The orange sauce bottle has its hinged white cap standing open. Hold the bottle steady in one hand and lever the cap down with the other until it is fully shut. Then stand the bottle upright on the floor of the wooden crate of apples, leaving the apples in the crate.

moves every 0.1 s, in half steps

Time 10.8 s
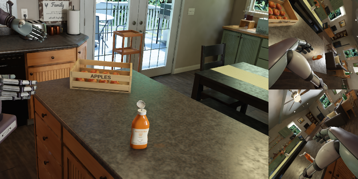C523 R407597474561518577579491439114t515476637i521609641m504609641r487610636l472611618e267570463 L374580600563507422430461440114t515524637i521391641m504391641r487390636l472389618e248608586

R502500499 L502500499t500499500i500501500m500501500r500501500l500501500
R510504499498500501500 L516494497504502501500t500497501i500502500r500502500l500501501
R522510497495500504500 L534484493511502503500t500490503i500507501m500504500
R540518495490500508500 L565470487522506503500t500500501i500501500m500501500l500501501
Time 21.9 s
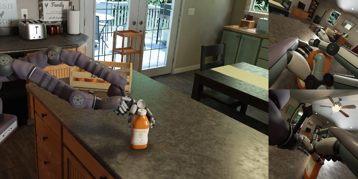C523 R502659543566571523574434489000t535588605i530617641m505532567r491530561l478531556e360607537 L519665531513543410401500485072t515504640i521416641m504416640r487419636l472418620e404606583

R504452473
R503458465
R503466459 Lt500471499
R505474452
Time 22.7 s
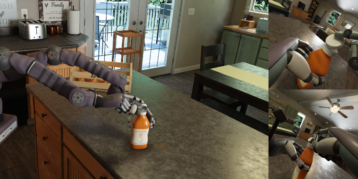C523 R504650530567571523574433489000t535588605i530617641m505532567r491530561l478531556e364597527 L519665531513543410401500485072t515504640i521416641m504416640r487419636l472418620e404606583

R503528470e520508489
R500524481e515514499
R497516491
R496496495
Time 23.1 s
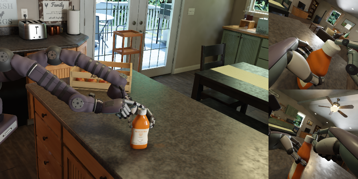C523 R505654526567571523574433490000t535588605i530618640m505532567r491530561l478531556e366598526 L519665531513543410401500485072t515504640i521416641m504416640r487419636l472418620e404605583

R494476496i499500500
R482458491
R461446485
R448446482
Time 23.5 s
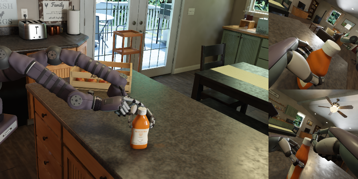C523 R503649525567571523574433489000t535588605i529618640m505532567r491530561l478531556e363594525 L519665531513542410401500485072t515504640i521416640m504416640r487419636l472418620e404605583

R447454480
R459468484
hold
R488492496
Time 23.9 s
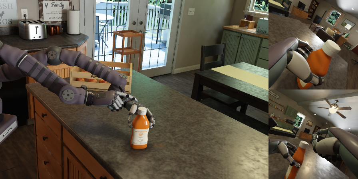C523 R496643523567571523574433489000t535588605i529618640m505532567r491530561l478531556e357587523 L519665531513543410401500485072t515504640i521416641m504416640r487419636l472418620e404606583

hold
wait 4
R497496499
R498496501
hold
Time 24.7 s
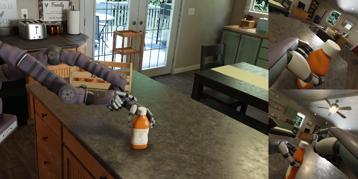C523 R496643523567571523574434489000t535588605i529618640m505532567r491530561l478531556e357586523 L519665531513543410401500485072t515504640i521416640m504416640r487419636l472418620e404606583

hold
hold
R482492489 L497476503
R465488482 L494454515500498500500t499471499i500517498m500509499r501504500
R439478470 L489436548499490498500
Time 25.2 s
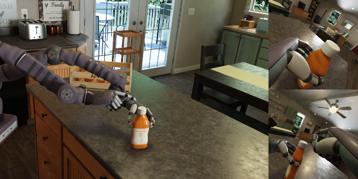C523 R494643522567571523574434489000t535588605i529618640m505532567r491530561l478531556e355585522 L519664532513543411401499485072t512504640i521416641m503416641r487418636l472418620e403604583

R420472461 L480430580499482498500
R409468454e435444469 L475436614500474500500t504472499m501510498
R409470454e434446465 L471442628500470500500
R424474460e443456468 L471446630500470500500
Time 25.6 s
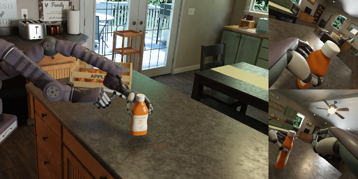C523 R481638516567570523574433489000t535588605i529618640m505532567r491530561l478531556e345576518 L516654547525542413404500473072t512504640i521416641m504416641r488418636l472418620e395595590

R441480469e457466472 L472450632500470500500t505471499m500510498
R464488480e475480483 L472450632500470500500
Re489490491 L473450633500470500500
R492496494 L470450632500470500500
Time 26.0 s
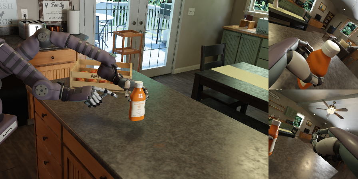C523 R473636512567571523574433490000t535588605i529618640m505532567r491530561l478531556e339571514 L513646570539542418410500456072t513504640i521416641m504416641r488418636l472418620e386587596

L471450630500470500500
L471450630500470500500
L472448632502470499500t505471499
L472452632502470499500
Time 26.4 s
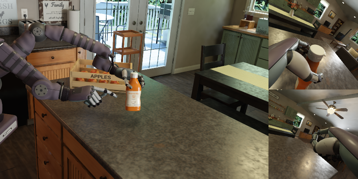C523 R473636512567571523574433490000t535588605i529618640m505532567r491530561l478531556e339571514 L511639589551542425418500443059t515495640i521423640m504418640r488419636l472418620e378581600

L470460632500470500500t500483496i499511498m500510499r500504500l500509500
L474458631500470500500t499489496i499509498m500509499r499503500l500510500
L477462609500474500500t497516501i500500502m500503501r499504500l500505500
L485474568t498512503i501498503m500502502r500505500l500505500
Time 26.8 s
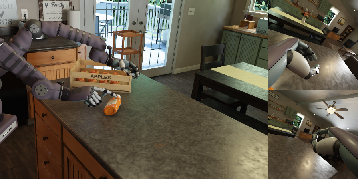C523 R473636512567571523574434490000t535588605i529618640m505532567r491530561l478531556e339571514 L507633612563542435428500430016t517467636i520440637m504432638r488425636l472427620e373578602

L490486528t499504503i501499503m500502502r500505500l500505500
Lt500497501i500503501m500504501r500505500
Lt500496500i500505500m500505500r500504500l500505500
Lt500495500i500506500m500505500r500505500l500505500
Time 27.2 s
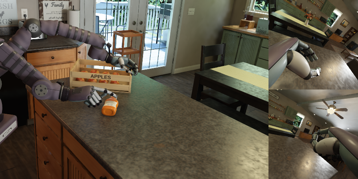C523 R473636512567571523574434489000t535588605i529618640m505532567r491530561l478531556e339571514 L506630618566542438432500427025t515477640i521440641m504436641r488432636l472433620e372578602

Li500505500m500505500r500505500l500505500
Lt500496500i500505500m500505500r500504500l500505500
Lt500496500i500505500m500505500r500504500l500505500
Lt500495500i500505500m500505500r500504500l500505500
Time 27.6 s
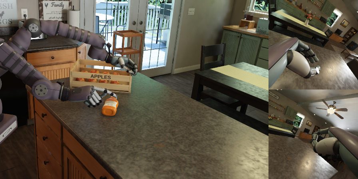C523 R473636512567571523574434489000t535588605i529618640m505532567r491530561l478531556e339571514 L506630618566542438432500427014t515472640i521446641m504441641r488437636l472439620e372578602

Lt500495500i500505500m500505500r500504500l500505500
Lt500495500i500506500m500505500r500504500l500505500
Lt500498500i500502500m500502500r500506500l500502500
R496498493 L496500499502502499500t500514500i500485500m500488500r500493500l500492500
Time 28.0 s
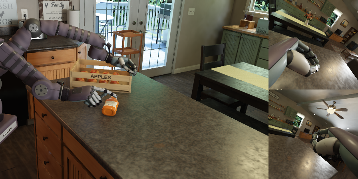C523 R473636512567571523574434489000t535588605i529618640m505532567r491530561l478531556e339571514 L506630618566542438432500427001t515466640i521453641m504448641r488443636l472445620e372578602

R494496483500502500500 L492504501504506501500t500527499i500469500m500480499r500481500l500476500
R490492470500504500500 L487512504508512504500t500533500i500466500m500468500r500475501l500465500
R488490458500506500500 L481520506513516506500t500536500i500465500m500468501r500464500l500466501
R484488446500508500500 L477526508515520508500t499525500i500476499l500475499
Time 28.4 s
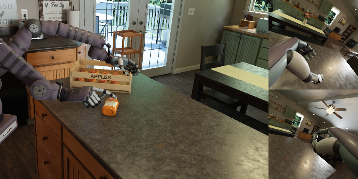C523 R472635508567571522574434488000t535588605i529618640m505532567r491530561l478531556e338570512 L505632619563546437428501430073t515503641i521414642m504414641r487415637l472409622e373578603

R481486437500510500500 L473530509518524509500m500485499r500484499l500488499
R481484428500510500500 L472532509520526508500t500504499
R479484425500510500500 L472532509520526508500l500499500
R479482423500510500500 L472534509520526508500
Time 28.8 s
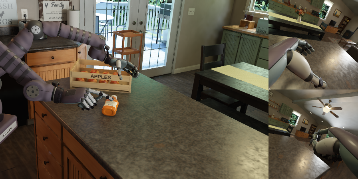C523 R469633497568571518573434484000t535588605i529618640m505532567r491530561l478531556e336567508 L500638620551555434419505441101t515516640i521400640m504400640r487399636l472396621e374580605

R479482423500512500500e488486477 L472534509520526508500
R479482423500512500500e489488478 L471534508520528508500
R479484425500512500500e489488480 L472534509521528508500
R481486428500510500500e491488478 L472534509522528510500
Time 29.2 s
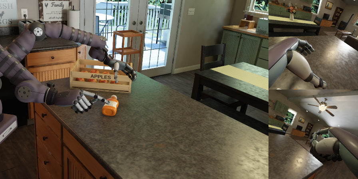C523 R466630485569571514572434480000t535588605i529618640m505532567r491530561l478531556e334564504 L495645622538565434411507455102t515517640i521400640m504399640r487399636l472396621e376583606

R483486436500508500500 L473534507520526510500
R485490448500506500500 L473534507520526510500
R487492460500506500500 L473534507520526508500
R491494472 L471534508520528508500
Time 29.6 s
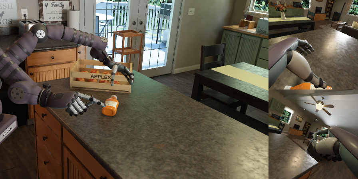C523 R464628476570571511571434477000t535588605i529618640m505532567r491530561l478531556e332563500 L490652624525574437405506469102t515517640i521400640m504399640r487399636l472396621e378585607

L471534508520528508500
L473534507520526508500
L472536505520526510500
L472536505520526508500
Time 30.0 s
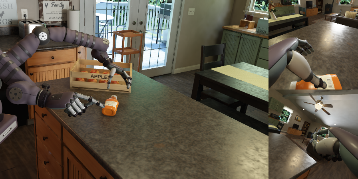C523 R464628474570571510571434476000t535588605i529618640m505532567r491530561l478531556e332562499 L485658625512581443401504485102t515517640i521400640m504399640r487399636l472396621e381588608

L472534505521528508500
L472534503520526508500
L475530502520524508500
L478524503515520508500
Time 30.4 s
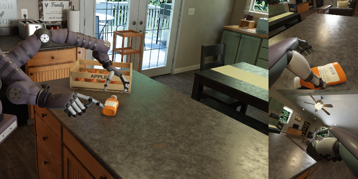C523 R464628474570571510571434476000t535588605i529618640m505532567r491530561l478531556e332562499 L481665627500588452400500500102t515517640i521400640m504399640r487399636l472396621e383590608

L484518501512516504500
L488512502508510504500
L491506499
hold
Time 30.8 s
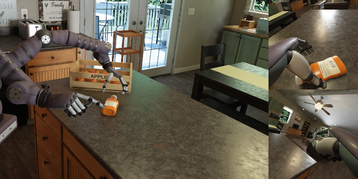C523 R464628474570571510571434476000t535588605i529618640m505532567r491530561l478531556e332562499 L478668628495590457400497507102t515517640i521400640m504399640r487399636l472396621e384591608

hold
hold
L497514491t500496500i500501500r500505500l500505500
L496532482t500492502i500505501m500503500
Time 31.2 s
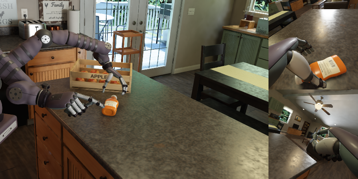C523 R464628474570571510571434476000t535588605i529618640m505532567r491530561l478531556e332562499 L478669627494590457400497507099t515514640i521400640m504399640r487402636l472400621e384591608

L495554472503502501500t500496500i500505500m500505500
L495566466t500491501i500506500m500503500
L494568464t500501499i500501500m500502500
L493562466501500502500t500493501i500505500m500504500
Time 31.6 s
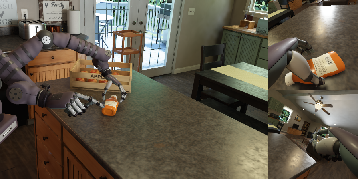C523 R464628474570571510571434476000t535588605i529618640m505532567r491530561l478531556e332562499 L478679622493591458400496508088t515508640i521406641m504404640r487404636l472401621e385592607

L495554472t500504499i500498500m500501500
L494546477i500498500
L497530484
L497514491
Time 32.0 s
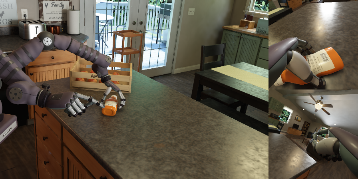C523 R464628474570571510571434476000t535588605i529618640m505532567r491530561l478531556e332562499 L477687619493590458400496508091t515511640i521405641m504405640r487404636l472401621e387594607

hold
L497498497
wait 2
Lt500495500i500504500m500505500r500505500l500505500
hold
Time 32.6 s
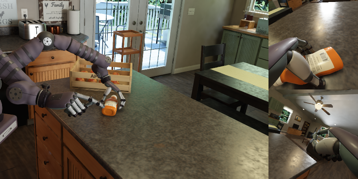C523 R464628474570571510571434476000t535588605i529618640m505532567r491530561l478531556e332562499 L477687619493590458400496508089t515510640i521406641m504406640r487405636l472403621e387594607

Li500505500m500505500r500505500l500504500
Lt500496500i500505500m500505500r500505500l500504500
Lt500496500i500505500m500505500r500505500l500504500
Lt500495500i500505500m500505500r500505500l500504500
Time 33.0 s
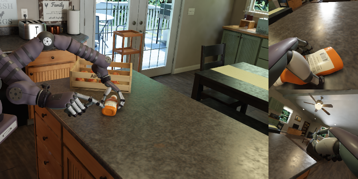C523 R464628474570571510571434476000t535588605i529618640m505532567r491530561l478531556e332562499 L477687619493590458400496508077t515505640i521412641m504412640r487411636l472408621e387594607

Lt500496500i500505500m500505500r500505500l500504500
Lt500501500i500505500m500505500r500505500l500505500
Lt500495501i500503500m500501500r500501500l500505500
Lt501482500i500507499m500503499r500502500
Lt501469499i500512498m500505499r500503499l500501500
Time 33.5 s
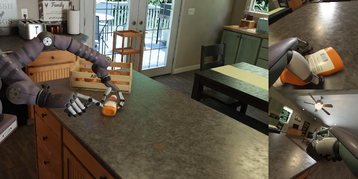C523 R464628474570571510571434476000t535588605i529618640m505532567r491530561l478531556e332562499 L477687619493590458400496508071t515502640i521416641m504416640r487416636l472415621e387594607

Lt501469498i499514498m500507499l500502500
Lt501469497i499516497m500509498r500504499
Lt500469497
hold
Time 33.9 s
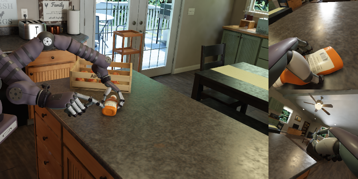C523 R464628474570571510571434476000t535588605i529618640m505532567r491530561l478531556e332562499 L477687619493590458400496508069t516500640i520416640m504416640r487416636l472415621e387594607

hold
L497482499502498499500
L500468500504498501500
L500460500513496502500
L503458501525494504500
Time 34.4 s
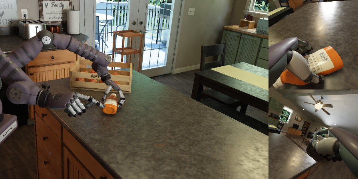C523 R464628474570571510571434476000t535588605i529618640m505532567r491530561l478531556e332562499 L477685619493591460400495507069t516500640i520416640m504416640r487416636l472415621e386592606

L504458501535492505500
L506458500542490507500
L507460502545490508500
L507464502545488508500t499470497m501509499r501504500
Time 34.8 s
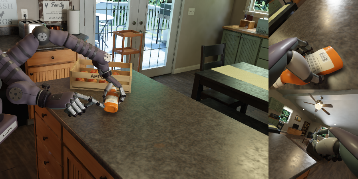C523 R464628474570571510571434476000t535588605i529618640m505532567r491530561l478531556e332562499 L478680620491597479400490500069t516500640i520416640m504416640r487416636l472415621e385585596

L508466504547488508500e513478407
L508468504547488508500e517486399
L508470504547490508500
L507472502547490510500
